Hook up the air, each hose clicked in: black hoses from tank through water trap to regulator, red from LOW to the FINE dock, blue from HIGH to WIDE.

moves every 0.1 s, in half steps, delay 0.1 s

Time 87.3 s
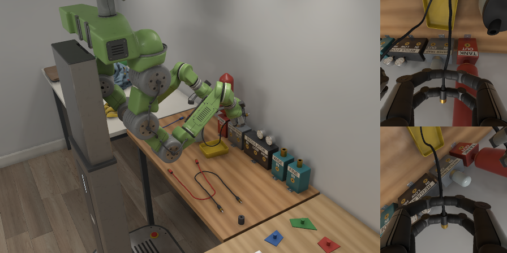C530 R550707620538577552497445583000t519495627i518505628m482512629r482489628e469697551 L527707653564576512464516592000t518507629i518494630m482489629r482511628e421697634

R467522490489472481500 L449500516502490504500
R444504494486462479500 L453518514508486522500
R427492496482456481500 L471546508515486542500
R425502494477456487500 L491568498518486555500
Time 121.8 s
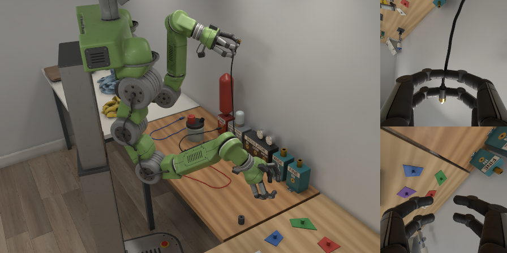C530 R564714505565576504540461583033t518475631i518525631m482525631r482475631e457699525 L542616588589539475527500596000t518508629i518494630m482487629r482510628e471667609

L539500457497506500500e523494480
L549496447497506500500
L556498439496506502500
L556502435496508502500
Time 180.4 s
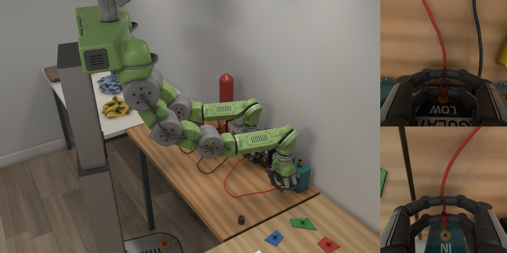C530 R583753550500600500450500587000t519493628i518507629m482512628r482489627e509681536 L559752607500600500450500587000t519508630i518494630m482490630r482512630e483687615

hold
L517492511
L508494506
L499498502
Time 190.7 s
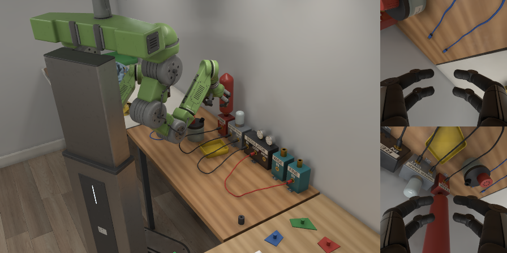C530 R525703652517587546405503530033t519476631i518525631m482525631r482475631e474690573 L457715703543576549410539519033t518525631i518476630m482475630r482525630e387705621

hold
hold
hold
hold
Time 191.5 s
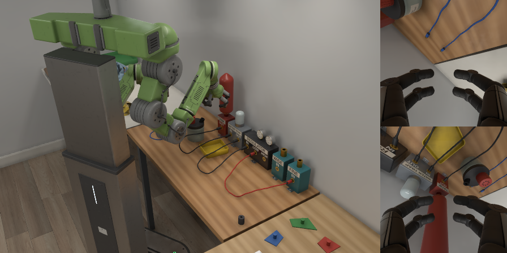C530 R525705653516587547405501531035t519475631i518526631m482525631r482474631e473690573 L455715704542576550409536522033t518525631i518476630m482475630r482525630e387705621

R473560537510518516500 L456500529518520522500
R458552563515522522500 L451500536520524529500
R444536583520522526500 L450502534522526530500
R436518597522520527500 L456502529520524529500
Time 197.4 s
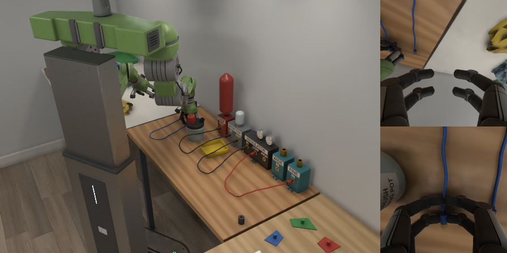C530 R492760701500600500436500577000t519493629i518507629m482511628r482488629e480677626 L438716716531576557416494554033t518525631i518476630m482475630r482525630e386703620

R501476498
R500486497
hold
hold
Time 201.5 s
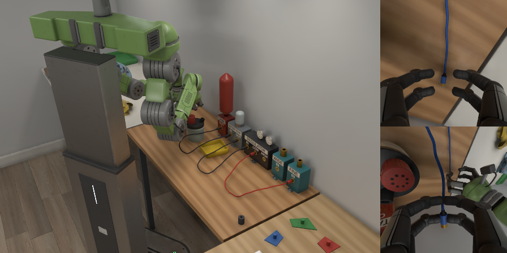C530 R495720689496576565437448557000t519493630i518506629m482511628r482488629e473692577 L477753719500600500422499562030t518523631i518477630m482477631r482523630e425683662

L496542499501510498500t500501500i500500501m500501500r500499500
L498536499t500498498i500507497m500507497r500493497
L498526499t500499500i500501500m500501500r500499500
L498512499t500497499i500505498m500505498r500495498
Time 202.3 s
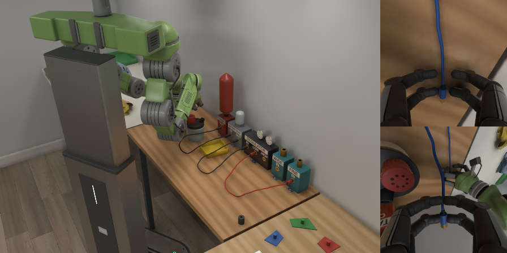C530 R495720689496576565437448557000t519493630i518506629m482511628r482488629e473692577 L476763720500600500427500568023t518520630i518481630m482481630r482519630e425682664

Lt500495501i500504501m500504501r500496501
Lm500505500r500495500
Lt500496500i500505500m500505500r500495500
Lt500497500i500505500m500505500r500495500
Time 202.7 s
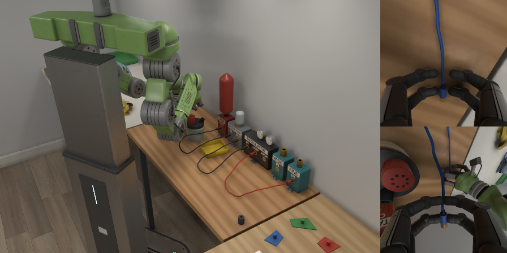C530 R495720689496576565437448557000t518493630i518506629m482511628r482488629e473692577 L476763720500600500427500568017t518516631i518483630m482484631r482516631e425682664

Rt500522481 Li500505500m500505500r500495500
Lt500497500i500505500m500499500r500501500
Lt500497500i500505500m500499500r500501500
Lt500496500i500505500
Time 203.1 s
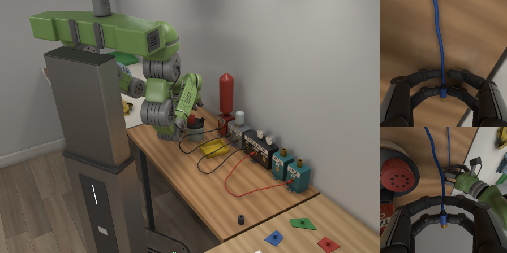C530 R495720689496576565437448557000t519493630i518506629m482511628r482488629e473692577 L476763720501600501427500568008t518513630i518489630m482486631r482513631e425682664

Ri500468472 Lt500496500i500505500
Lt500496500i500505500
Lt500496500i500505500
L497504498t500501500i500501500m500501500
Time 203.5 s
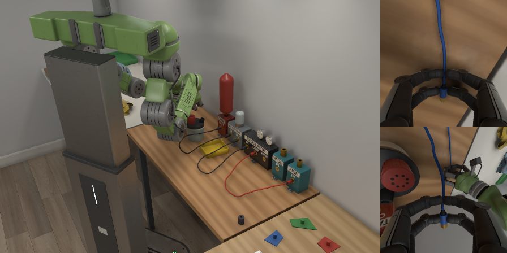C530 R495720689496576565437448557000t519493631i518506630m482511628r482488629e473692577 L476763720500600500427500568001t518509631i518492631m482486631r482514631e426682664

Rr500531475 Lt500492494i500514491m500514492r500486492
Lt500483487i500525480m500526482r500474482
Lt500478482i500532470m500532473r500468473
L497500498i500531472m500531475r500470475
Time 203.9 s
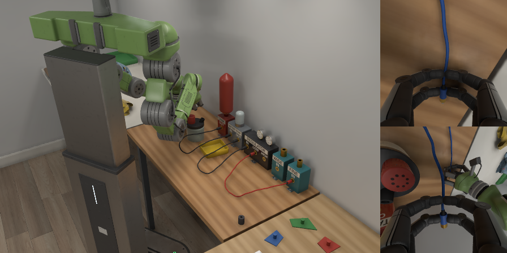C530 R496720689496576565437448557000t519493631i518506630m482511628r482488629e473692577 L476763719500600500427500568000t518508629i518494630m482488629r482511629e426681664

L497490498
L497480498r500470476
L498470499
L498466499t500479483
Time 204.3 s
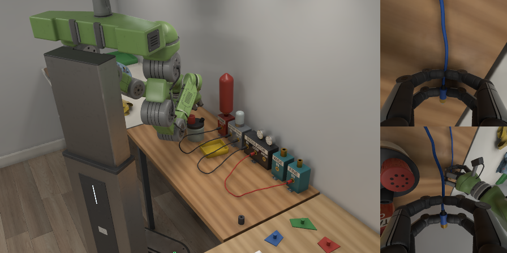C530 R495720689496576565437448557000t519493631i518506630m482511628r482488629e473692577 L476761719500600500427500568000t519508629i518494629m482488629r482511628e425682663

L498468499
L498476499
L500484500
L498494499
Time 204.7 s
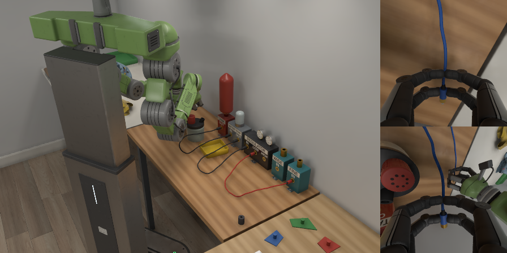C530 R495720689496576565437448557000t519493631i518506630m482511628r482488629e473692577 L476755719501600500427500568000t519507629i518494629m482488629r482511628e424683662

hold
hold
R498492499 L492484491504498495500
R497484498501498498500 L485466480510496490500
R494480485501494496500 L475446467515494484500
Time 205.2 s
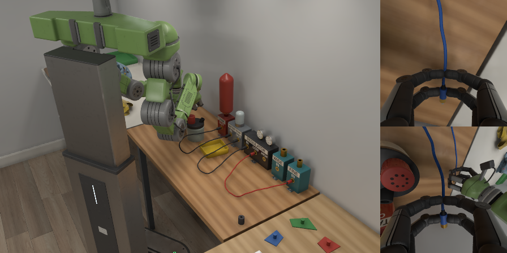C530 R496720689496576565437448557000t519493631i518506630m482511628r482488629e473692577 L476754719502600501427500568000t519507629i518494629m482488629r482511628e423685661

R489480469499490492500 L468428457522492479500
R485478458499488489500e490504474 L460410448527490473500
R482474452499488489500 L455398441528488468500
R483474451499486489500 L453394440527488465500
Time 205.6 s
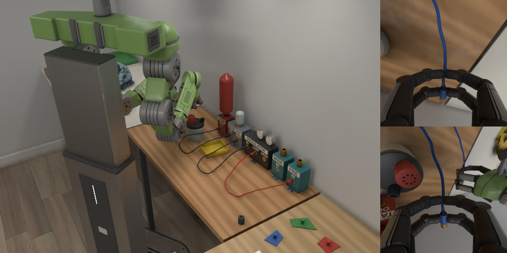C530 R494715684496576565431451553000t519493631i518506629m482511628r482488629e472692573 L470739711516597518423501564000t519507629i518494629m482488629r482511628e409697645

R483476454499486489500 L456396442527488465500
R485480460499488492500 L461408449525490469500
R488482467499490494500 L466424456520492475500
R493486474499492494500 L476442466515494481500
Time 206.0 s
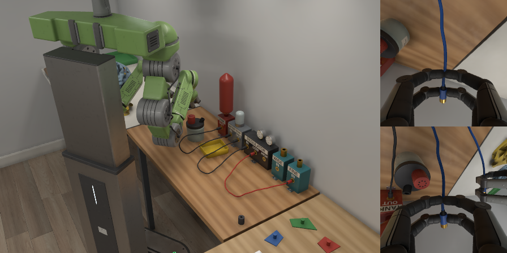C530 R490710674496576565422457546000t519493631i518506629m482511628r482488629e469691566 L461717700536585539419508558000t519507629i518494629m482488629r482511628e392702627

R494492482 L485460478510496485500
R497496490498498499500 L493480489
hold
hold
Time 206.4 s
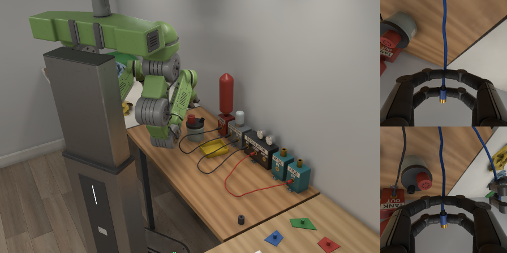C530 R489708670496577564419459543000t519493631i518506629m482511628r482488629e468690563 L458708695544577546418513556000t519507629i518494629m482488629r482511628e386703620

L498500499
hold
hold
hold
B500500499
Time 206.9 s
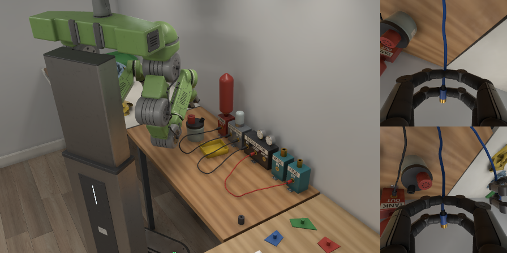C530 R489708670495577564419459543000t519493631i518506629m482511628r482488629e468690563 L458708695544577546418513556000t519507629i518494629m482488629r482511628e386703620

R498500499 B500500496
B500499493
B500499491
B500499489
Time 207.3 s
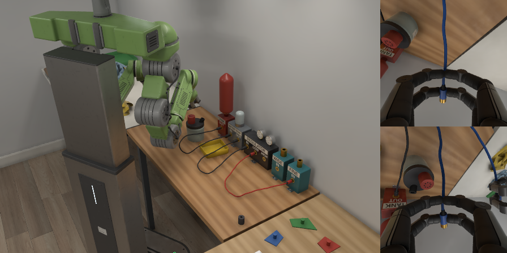C530 R491708669496577564420460544000t519493631i518506629m482511628r482488629e468690562 L460708694544577545419513557000t519507629i518494629m482488629r482511628e386703620

B500499487
B500499485
B499499484
B499499483
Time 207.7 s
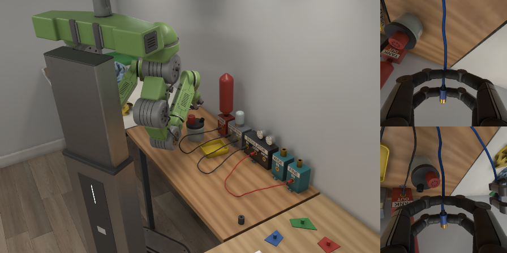C530 R495708665499577564422459547000t519493631i518506629m482511628r482488629e468690560 L465708692546577544421513561000t519507629i518494629m482488629r482511628e388703621

B500499483
B500499484
B500499484
B500499485
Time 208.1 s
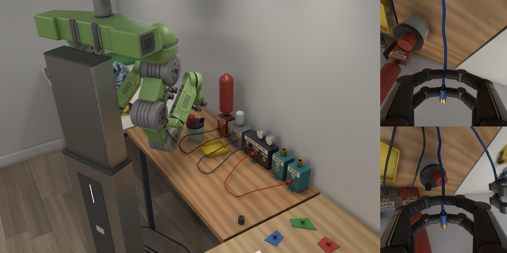C530 R499708661502577564424459551000t519493631i518506629m482511628r482488629e467690557 L471708689548577541425513564000t519507629i518494629m482488629r482511628e391703622

B500499487
Li500531472 B499499489
B500500491
B500500493
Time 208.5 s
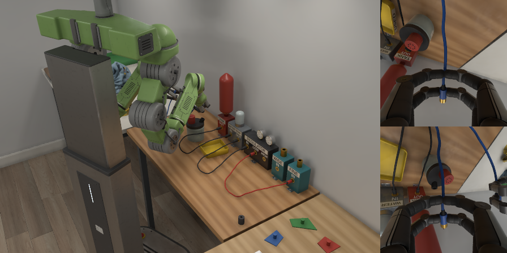C530 R503708658505577564426459554000t519493631i518506629m482511628r482488629e467690555 L475708687550577539427513567000t519507629i518494630m482488629r482511628e393703623

B500500496
B500500498
B500500498
B500499496
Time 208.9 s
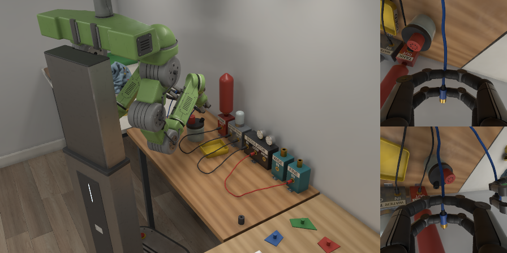C530 R504708657505577564427459555000t519493631i518505629m482511628r482488629e466690554 L476708686550577539428513568000t519507629i518494630m482488629r482511628e394703624

B500499493
B500499491
B500499489
B500499487
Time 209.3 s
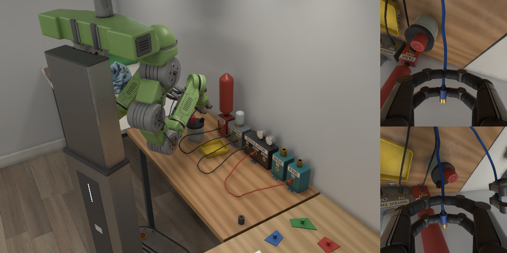C530 R506708655507577564428459557000t519493631i518505629m482511628r482488629e466690553 L479708685551577538429513570000t519507629i518494630m482488629r482511628e395703624

B499499485
B499499484
B500499483
B500499483
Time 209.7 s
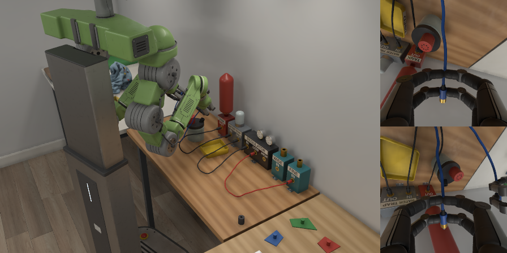C530 R509708650510577563431459560000t519493631i518505629m482511628r482488629e465690551 L484708681553577535433513573000t519507629i518494630m482488629r482511628e397703624

B500499483
B500499484
B500499486
B499499487
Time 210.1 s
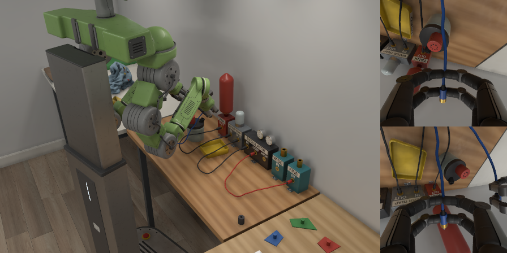C530 R513708645513577563434459563000t519493631i518505629m482511628r482488629e464690548 L490708678554577533436513576000t519507629i518494630m482488629r482511628e400703625

L498498499 B500499489
L498498499501500498500 B500500491
B500500493
hold
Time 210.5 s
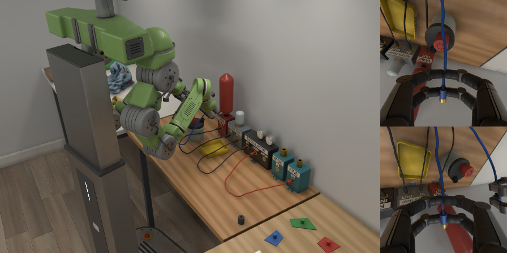C530 R515708642515577562436459565000t519493631i518505629m482511628r482488629e464690546 L493708675556577531439513578000t519507629i518494630m482488629r482511628e402703625

B500500498
B500500498
B500499496
Li500531471 B500499493
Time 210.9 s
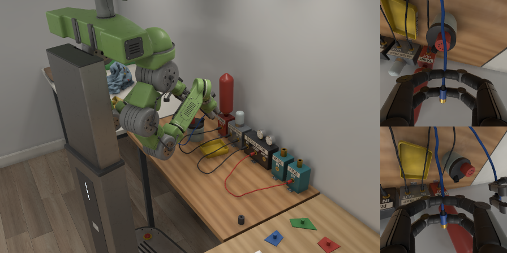C530 R516708641515577562436459566000t519493631i518505629m482511628r482488629e463690546 L494708675556577531439513579000t519507629i518494630m482488629r482511628e402703625

B500499490
B500500488
B500499487
B499499485
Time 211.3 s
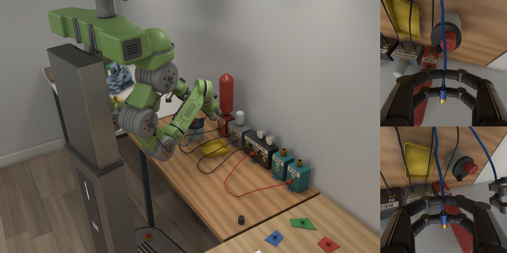C530 R518708638517577562438459568000t519493631i518505629m482511628r482488629e463690545 L497708672557577529442513580000t519507629i518494630m482488629r482511628e403703626

B499499484
B500499483
B500499483
B500499484
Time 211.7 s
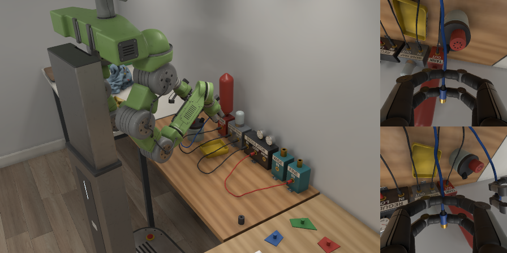C530 R521708632520577561442459571000t519493631i518505629m482511628r482488629e461690542 L502708668558577526446513583000t519507629i518494630m482488629r482511628e406703626

B500499485
B500499485
B500499487
B500499489
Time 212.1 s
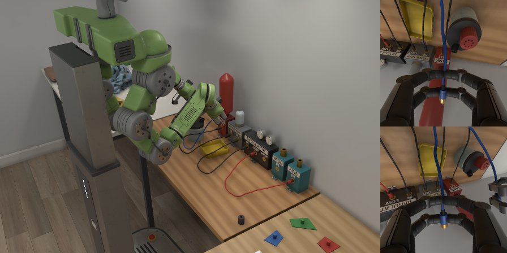C530 R524708628523577560445459573000t519493631i518505629m482511628r482488629e460690540 L506708663560577523450513586000t519507629i518494630m482488629r482511628e409703626

B500499492
B499500494
B499500496
hold
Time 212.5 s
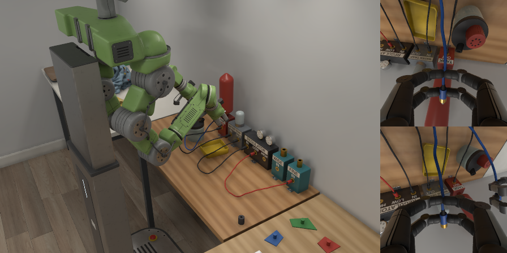C530 R525708625524577559447459574000t519493631i518505629m482511628r482488629e459690538 L508708661560577522452513587000t519507629i518494630m482488629r482511628e410703626

B500500498
B500500496
B500499492
B500499490
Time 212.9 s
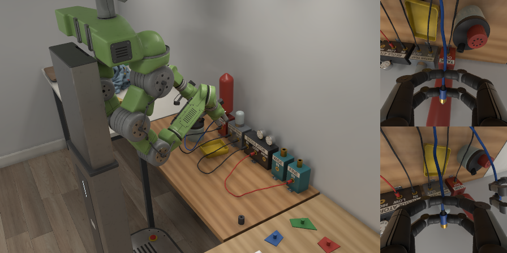C530 R526708624525577559448460575000t519493631i518505629m482511628r482488629e459690538 L509708660560577521453513587000t519507629i518494630m482488629r482511628e410703626

B500499488
B500499486
B500499485
B500499484
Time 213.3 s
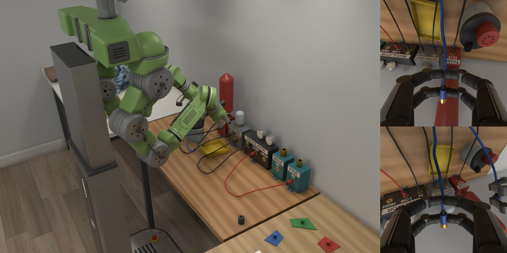C530 R528708619527577558451459577000t519493631i518505629m482511628r482488629e458690536 L513708656561577519456513589000t519507629i518494630m482488629r482511628e413703626

Rm500469476 B500499483
B500499483
B500499484
Rr500532475 B500499485
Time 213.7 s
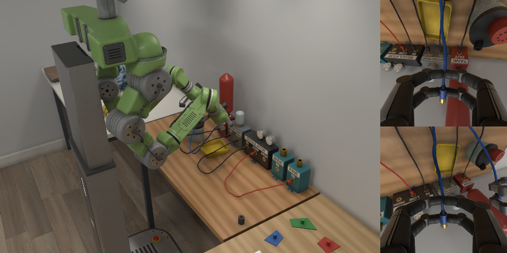C530 R530708613530577557454459579000t519493631i518505629m482510629r482488629e456690534 L517708651562577516461513591000t519507629i518494630m482488629r482511628e415703626

B499499486
B499499487
B500499489
B500499492
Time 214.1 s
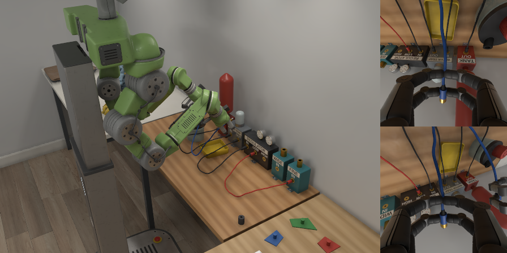C530 R532708608532577555458459581000t519493631i518505629m482510629r482488629e454690532 L520708647563577514464513593000t519507629i518494630m482488629r482511628e418703626

B500500495
B500500497
hold
B500500497
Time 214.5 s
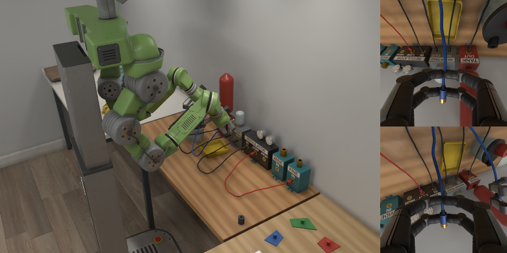C530 R532708607533577555459459582000t519493631i518505629m482510629r482488629e454690531 L521708645563577513466513593000t519507629i518494630m482488629r482511628e419703626

B500500495
B500499492
B500499490
B500499487
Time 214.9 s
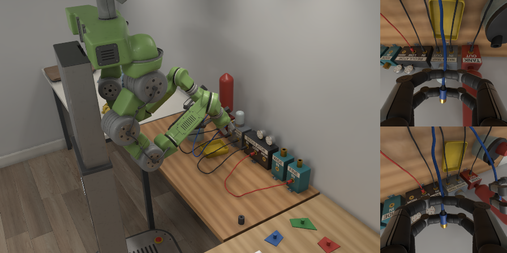C530 R533708605534577554460460582000t519493631i518505629m482510629r482488629e453690531 L522708643563577511467513594000t519507629i518494630m482488629r482511628e420703625

Rm500469475 B500499485
B499499484
B499499484
B500499484
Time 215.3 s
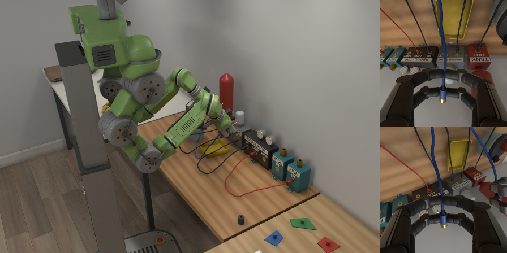C530 R534708599536577553464459584000t519493631i518505629m482510629r482488629e451690529 L526708638563577509472513595000t519507629i518494630m482488629r482511628e422703625

B500499484
B500499484
B500499485
B500499486
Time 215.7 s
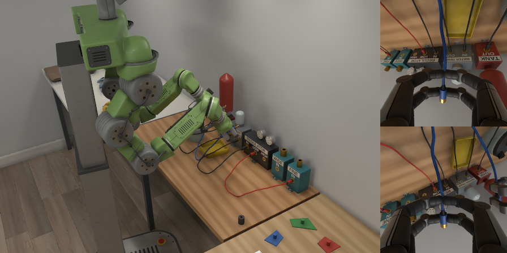C530 R536708593539577551468459586000t519493631i518505629m482510629r482488629e449690527 L529708632564577506476513596000t519507629i518494630m482488629r482511628e424703624

B500499488
B500499490
B500500493
B499500495
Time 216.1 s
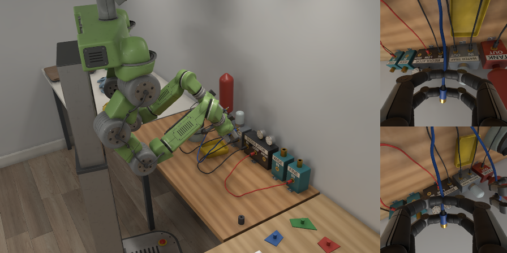C530 R536708589541577549471459587000t519493631i518505629m482510629r482488629e448690526 L531708628564577503479513597000t519507629i518494630m482488629r482511628e427703624

hold
B500500497
B500500493
B500499492
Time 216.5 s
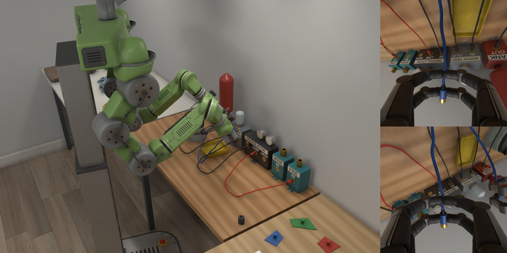C530 R536708588541577549472459587000t519493631i518505629m482510629r482488629e447690525 L531708627564577503481513597000t519507629i518494630m482488629r482511628e427703624

hold
hold
Rt499523480
hold
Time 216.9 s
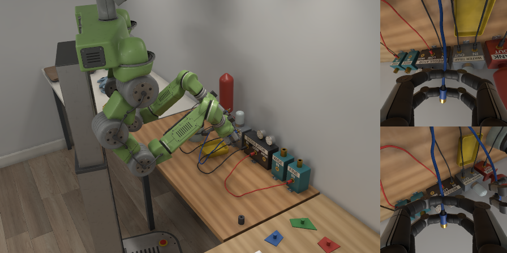C530 R537708586542577549473459587000t519493631i518505629m482510629r482488629e446690525 L532708625564577502482513597000t519507629i518494630m482488629r482511628e428703623

hold
Rt501523480
hold
Ri500469471
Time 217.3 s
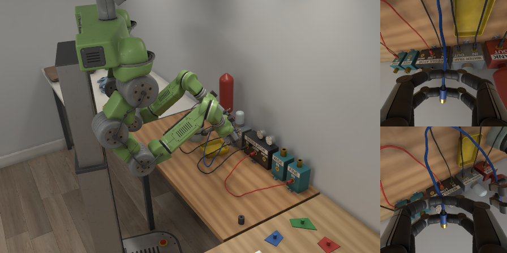C530 R537708586542577549473459587000t518492632i518505631m482511629r482488629e446690525 L532708626564577502482513597000t519507629i518494630m482488629r482511628e428703623

Rt500524478i500468468
Ri500467468m500469474r500532474
hold
hold
